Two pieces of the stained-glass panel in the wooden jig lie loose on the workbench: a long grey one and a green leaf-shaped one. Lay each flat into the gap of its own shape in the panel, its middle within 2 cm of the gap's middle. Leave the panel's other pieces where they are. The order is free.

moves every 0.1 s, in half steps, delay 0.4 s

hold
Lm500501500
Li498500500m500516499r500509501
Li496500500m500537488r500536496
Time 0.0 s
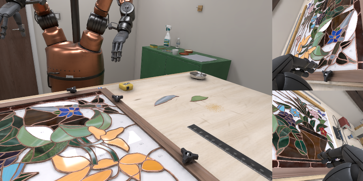C523 R383527423499600500479500402081t513490603i518589604m503590605r489590602e354463516 L478549456500600500520500598080t513510603i518411604m503411605r489410602e468449531

Li496500500m501548468r502554473
Li497500500m502537463r502546457
Lm502517472r502523461
hold
Lm500502494
Lt500499500i500501500m500501495r500499495
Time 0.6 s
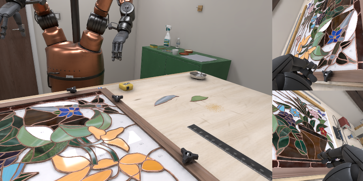C523 R383527423499600500479500402081t513490603i518589604m503590605r489590602e354463516 L478549456500600500520500598065t513510603i514411604m504454586r490455590e468449531

R489500508 L514502503500498500500t500492501i499509500
R472500520 L536508504500492500500t500488496i500512495
R451498532 L564514507500488500500t500491497i500508496
R435498542 L584518510500484500500t500494494i500505494
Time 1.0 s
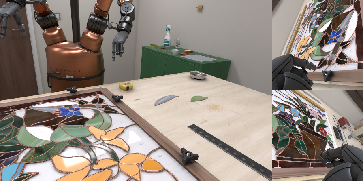C523 R383527423499600500479500402081t513490603i518589604m503590605r489590602e354463516 L478549456500600500520500598061t513511603i513411604m505463566r491467559e468449531

R425498548 L598522510500482500500t500496495i500502496
R419500552 L606524511500480500500t500494499i500506499
R424500550 L607524512500478500500t500499498i500501499
R432500545 L610524511500478500500
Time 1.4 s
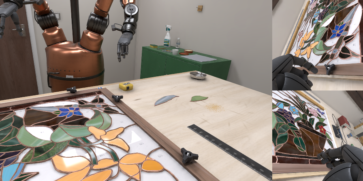C523 R376527428499600500479500402081t513490603i518589604m503590605r489590602e348457522 L488551457500600500514500599043t513499601i513423601m505464562r491466555e470451529

R445500535 L610526511498478499500
R458500526 L610526511498478499500
R476498517 L610526511500480500500
R489498508 L610524511500480500500
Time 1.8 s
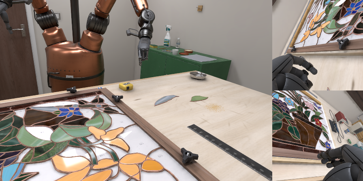C523 R361527438499600500479500402081t513490603i518589604m503590605r489590602e340452530 L508555459500600501501499600036t513495598i513427598m505464562r491466555e475456524

L610524511500478500500e543556481
L608524511500478500500
L607526512500478500500
L607528512499478497500
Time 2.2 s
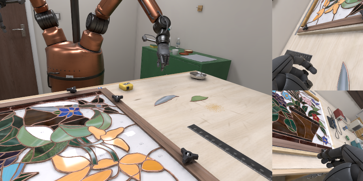C523 R352527444499600500479500402081t513490603i518589604m503590605r489590602e335449536 L535562462500600500483500599039t513496597i513426598m505464562r491466555e484468516

L604538511499480497500
L598550510500480500500
L581560508500480500500
L557560506499484497500
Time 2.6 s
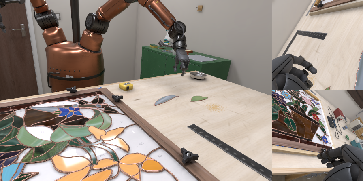C523 R352527444499600500479500402081t513490603i518589604m503590605r489590602e335449536 L558567465499600500468499595039t513496597i513426598m505464562r491466555e494483512

L536550504499488497500
L521538502498490499500
L511524501
L504510500
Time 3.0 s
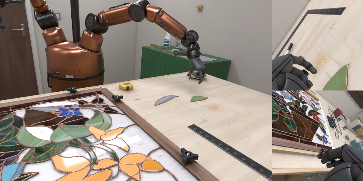C523 R352527444499600500479500402081t513490603i518589604m503590605r489590602e335449536 L576577467499600501456499590039t513496597i513426598m505464562r491466555e501500511

hold
hold
hold
hold
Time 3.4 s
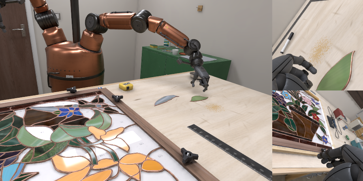C523 R352527444499600500479500402081t513490603i518589604m503590605r489590602e335449536 L581586467499600500449500586039t513496597i513426598m505464562r491466555e504512513

L497504492501500498500
L497510483501502498500
L496518476501504498500
L496524476501504498500
L497526483501504498500
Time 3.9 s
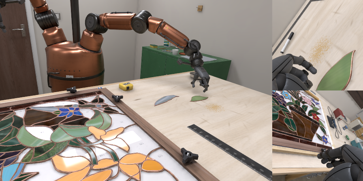C523 R352527444499600500479500402081t513490603i518589604m503590605r489590602e335449536 L582586467500600500449500586039t513496597i513426598m505464562r491466555e504512512

L499522493
L499520497
L500522500
L500520500
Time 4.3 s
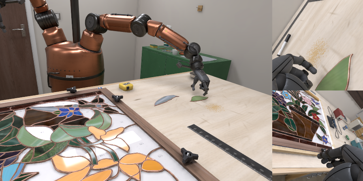C523 R352527444499600501479500402081t513490603i518589604m503590605r489590602e335449536 L581590462501600501451500587039t513496597i513426598m505464562r491466555e504517511

L500516500
L500512500i500499500
Lt500499500
L500514500t500494494i500504494
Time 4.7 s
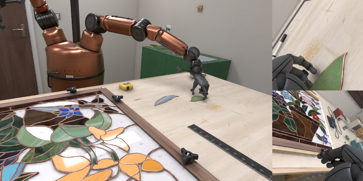C523 R352527444499600500479500402081t513490603i518589604m503590605r489590602e335449536 L581595461501600501452500588039t513496597i513426597m505464562r491466555e504524512

hold
Li500505495
Lt500494498i500505498
Li500505500
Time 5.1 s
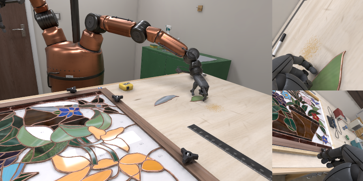C523 R351527444499600500479500402081t513490603i518589604m503590605r489590602e335449536 L581596461502600501452500588039t513497596i513426597m505464562r491466555e505525512

Lt500499500i500502500
Lt500496499i501505499m500500499r500500499
Lm500500498r500500497
Lm500500497
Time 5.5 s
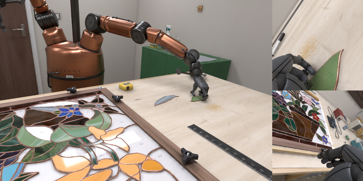C523 R352527444499600500479500402081t513490603i518589604m503590605r489590602e335449536 L581597461501600501452500588030t513490591i513431591m505464562r491466555e505526513

hold
Lm500500498r500499498
hold
hold
L500496500
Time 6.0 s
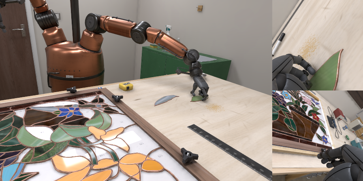C523 R351527444499600500479500402081t513490603i518589604m503590605r489590602e335449536 L581597461501600501452500588029t513489591i513430591m505464559r491466553e505526513

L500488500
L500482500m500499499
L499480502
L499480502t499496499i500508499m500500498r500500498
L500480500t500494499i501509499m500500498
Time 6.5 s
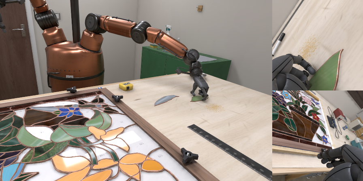C523 R352527444499600501479500402081t513490603i518589604m503590605r489590602e335449536 L581596461501600501452500588029t513489591i513430591m505464558r491465551e504524512

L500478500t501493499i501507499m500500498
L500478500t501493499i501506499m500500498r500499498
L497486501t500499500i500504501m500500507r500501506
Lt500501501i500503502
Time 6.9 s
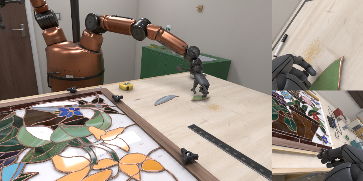C523 R352527444499600500479500402081t513490603i518589604m503590605r489590602e335449536 L581593461501600501452500588024t513486590i513435590m505463557r491465550e504521512

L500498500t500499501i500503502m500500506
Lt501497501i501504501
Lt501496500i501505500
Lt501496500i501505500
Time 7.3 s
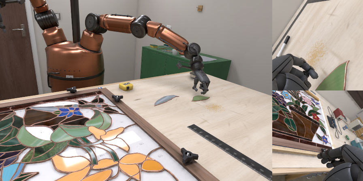C523 R352527444499600500479500402081t513490603i518589604m503590605r489590602e335449536 L580589461501600501452500588015t513481590i514442591m505464561r491466553e504517511

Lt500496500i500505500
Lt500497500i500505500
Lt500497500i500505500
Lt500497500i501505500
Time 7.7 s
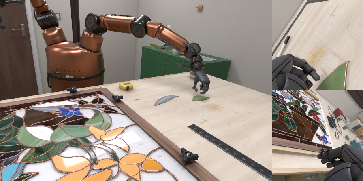C523 R352527444499600500479500402081t513490603i518589604m503590605r489590602e335449536 L581589461501600501452500588010t514478591i515447592m505463562r491466555e504517511

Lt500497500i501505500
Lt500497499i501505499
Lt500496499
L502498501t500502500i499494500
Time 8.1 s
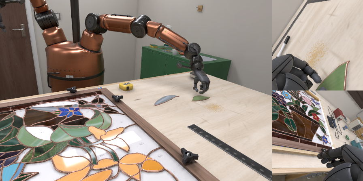C523 R352527444499600500479500402081t513490603i518589604m503590605r489590602e335449536 L581589461501600501452500588003t514474591i515453592m505463562r491466555e504518511

L509494509t499514501i497480500
L517490520497502501500t498523505i496470506
L522488524496502500500t498520506i497477505
L521490521492500498500t499513504i499485504
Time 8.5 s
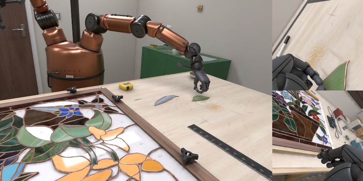C523 R352527444499600500479500402081t513490603i518589604m503590605r489590602e335449536 L581589461501600501452500588000t514471590i516456591m505463562r491466555e504518511

L512494512t500507502
L505496504
hold
hold
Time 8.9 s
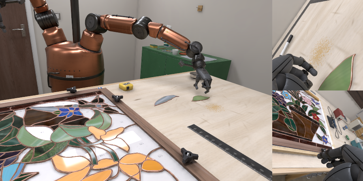C523 R352527444499600500479500402081t513490603i518589604m503590605r489590602e335449536 L584587465501600498453502588032t513491596i512429597m505463562r491466555e506519514

hold
R500504500
R500510500e500512500 Le500502500
R500520500e499522502 L500498500e499504497
R499526502e499530502 Le497506496
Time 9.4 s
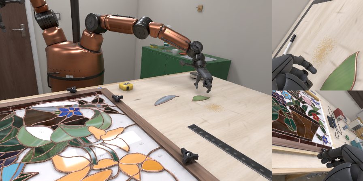C523 R352527444499600500479500402081t513490603i518589604m503590605r489590602e335449536 L585587466502600497453504588039t513496597i513425597m505463562r491466555e507519516

R499530502e499532502 Le497506496
R499534502e500536500 Le496508498
R500536500e500538500 Le496510498
R500536500e500538500 Le496512498
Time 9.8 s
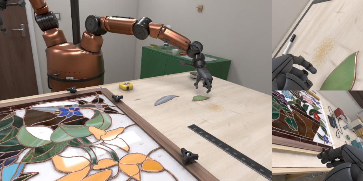C523 R352531444499600500479500402081t513490603i518589604m503590605r489590602e335453536 L585587466502600497453504588039t513496597i513425597m505463562r491466555e506520515

R500534500e500536500 Le496514498
R500528500e500530500 Le498512499
R500522500e500522500 L500500500e498510499
R499514502e500514500 L500500500e500508500
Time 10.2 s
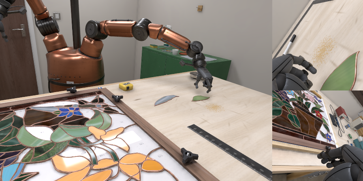C523 R352539444499600501479500402081t513490603i518589604m503590605r489590602e335461536 L585587466502600497453504588039t513496597i513425597m505463562r491466555e506522515

R499508502
hold
hold
hold
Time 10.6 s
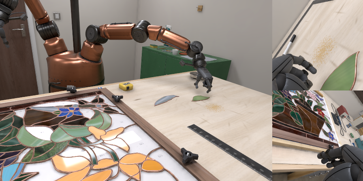C523 R352544444499600500479500402081t513490603i518589604m503590605r489590602e335466536 L585587466502600497453504588039t513496597i513425597m505463562r491466555e505525515

hold
L492510489502502501500
L485522481504502502500
L486528482505502503500
L492530489505500503500
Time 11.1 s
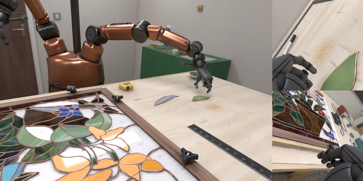C523 R352545444499600500479500402081t513490603i518589604m503590605r489590602e335467536 L585587466502600497453504588039t513496597i513425597m505463562r491466555e505524515

L497530496
L498526499
L500518500
L500514500
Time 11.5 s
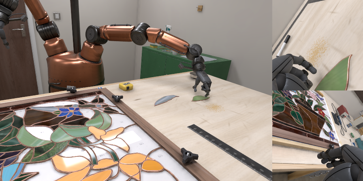C523 R352545444499600501479500402081t513490603i518589604m503590605r489590602e335467536 L583592463500600500454500589039t513496597i513425597m505463562r491466555e505529513

L500516500
hold
L500516500t500494494i500505494
hold
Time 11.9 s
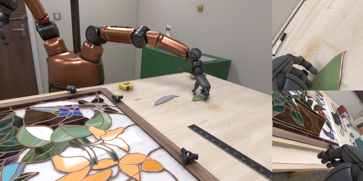C523 R351544444499600500479500402081t513490603i518589604m503590605r489590602e335467536 L583596462500600500454500589039t513496596i513425597m505463562r491466555e505532513

Li500505495
Lt500495499i500505499
Lt500498500i501506500
Li500502500
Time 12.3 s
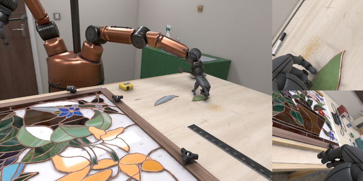C523 R351545444499600500479500402081t513490603i518589604m503590605r489590602e335467536 L583596463500600500453500589035t513494594i513428594m505463562r491466555e505532513

Lt500495499i500504499m500500498r500500498
Lm500500497
Lr500500497
Lm500500497
hold
Lt500497500r500499498
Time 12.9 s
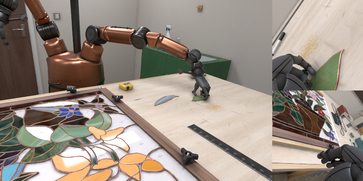C523 R351545444499600500479500402081t513490603i518589604m503590605r489590602e335467536 L583597462500600500454500589030t513490591i513431591m505463561r491466555e505533513

hold
L500502500
L500496500
L500490500
L500484500
L500480500t500494499i501507499m500500499
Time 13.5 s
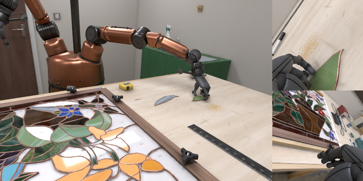C523 R351545444499600500479500402081t513490603i518589604m503590605r489590602e335467536 L583597462500600500454500589030t513490591i513430591m505463558r491465551e505533513

L500480500
L500478500t500492498i501508499m500500498r500500499
L500474500
L499478502t499491498i501510498m500500498r500499498
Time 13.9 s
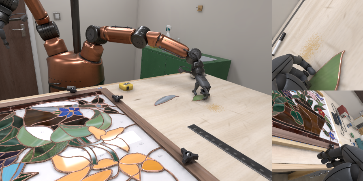C523 R352545444499600500479500402081t513490603i518589604m503590605r489590602e335467536 L583595462500600500454500589030t513490591i513431591m505463558r491465551e505531513

L499490502
hold
L500498500i502511497m500499498r500500498
hold
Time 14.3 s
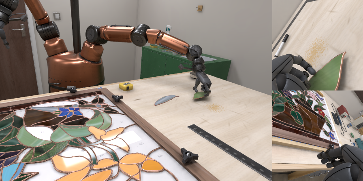C523 R352545444499600500479500402081t513490603i518589604m503590605r489590602e335467536 L583590462500600500453500589029t514489591i513430592m505463556r491465550e504528513

L496486498
L491466496
L478444489500504500500
L461430479500508500500
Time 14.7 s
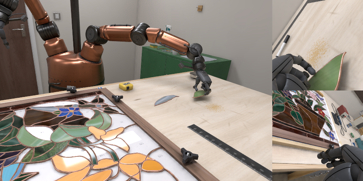C523 R352545444499600501479500402081t513490603i518589604m503590605r489590602e335467536 L583590462500600500454500589029t513488591i513430592m505463554r491464548e504527512

L442432469500514500500
L423448458500518500500
L410468452500522500500
L406486450502522501500
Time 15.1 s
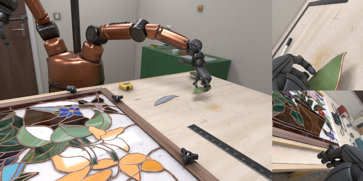C523 R352545444499600500479500402081t513490603i518589604m503590605r489590602e335467536 L580581461500600500455500589030t513488591i513430592m505462553r491464547e500517510

L403496448501522503500
L403498448500522500500e461458490
L401498447500522500500
L403498448500522500500
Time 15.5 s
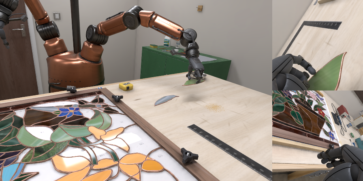C523 R352545444499600501479500402081t513490603i518589604m503590605r489590602e335467536 L563572451500600500468500595030t513488591i513430592m505462553r491464547e490502505

L403498448499522502500
L403498448499520502500
L403498448500520500500
L405498449500522500500
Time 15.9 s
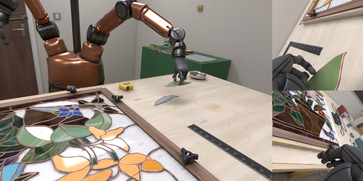C523 R352545444499600500479500402081t513490603i518589604m503590605r489590602e335467536 L542571440500600500484500599030t513488591i513430592m505462553r491464547e481495502

L405500449500522500500
L403500448499522502500
L403498448496522500500
L403498448493522501500e478498491
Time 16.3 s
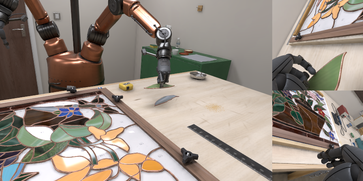C523 R352545444499600501479500402081t513490603i518589604m503590605r489590602e335467536 L521571428500600500499500600030t513488591i513430592m505462553r491464547e473491499

L404500451490520502500
L404498451490520502500
L402498450491522505500
L405498449491522505500
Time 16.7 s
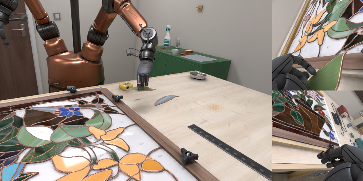C523 R352545444499600501479500402081t513490603i518589604m503590605r489590602e335467536 L500571417500600498516502599030t513488591i513430592m505462553r491464547e466491496

L405500449489522504500
L405498449489522504500
L405498449491522505500
L405498449491520505500
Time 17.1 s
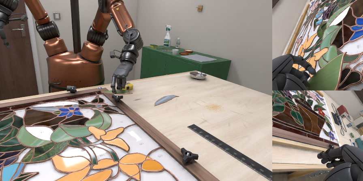C523 R352545444499600500479500402081t513490603i518589604m503590605r489590602e335467536 L482571407497600492529508595030t513488591i513430592m505462553r491464547e463492493

L405500449491520505500
L405500449491522505500t501492498i501511497r500499500
L408510451494518504500
L412522453496510503500
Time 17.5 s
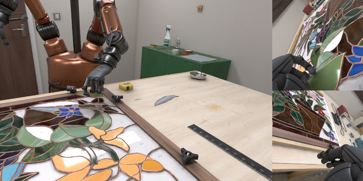C523 R352545444499600500479500402081t513490603i518589604m503590605r489590602e335467536 L458571394492599486546516587030t513488591i513430592m505462553r491464547e455499486

L424534461
L445542471
L465540481
L481532489
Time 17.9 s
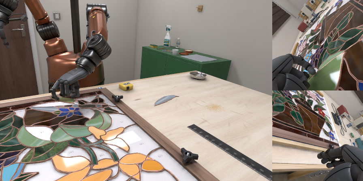C523 R352545444499600500479500402081t513490603i518589604m503590605r489590602e335467536 L438573383487598482557522579030t514489591i513430592m505462553r491463547e447511479

L491520496
L496508498
hold
hold
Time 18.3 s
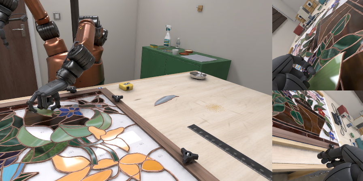C523 R352545444499600500479500402081t513490603i518589604m503590605r489590602e335467536 L427581377487597482558522579030t514489591i513430592m505462553r491463547e442522475

hold
L504508497500502500500
L508518493
L507520495498502499500
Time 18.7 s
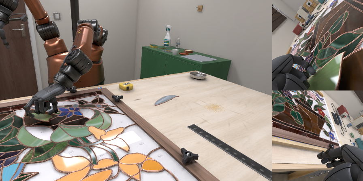C523 R352545444499600500479500402081t513490603i518589604m503590605r489590602e335467536 L426583376487597482557523579030t514489591i513430592m505462553r491463547e441523475

L503516499
L499510502t498492498
L499508502t499494498i501509498
L500504500t499498500i500503500
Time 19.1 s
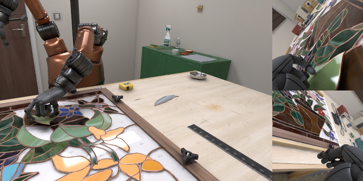C523 R352545444499600501479500402081t513490603i518589604m503590605r489590602e335467536 L427586375487597482558523578030t514489591i513430592m505462553r491463547e442528475

Lt500501500i500499501
Lt500504501i500497504
hold
Lt501504502i500499501
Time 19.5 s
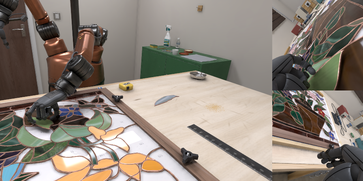C523 R352545444499600500479500402081t513490603i518589604m503590605r489590602e335467536 L427588375487597481559523578030t514489591i513430592m505462553r491463547e442529474

L502500501500496500500t500502501i500502498
L502496505500486500500
L500494509502474501500t499501499m500501509r500503509e495436511
L497494510502466501500t499497499i500502500r500503508
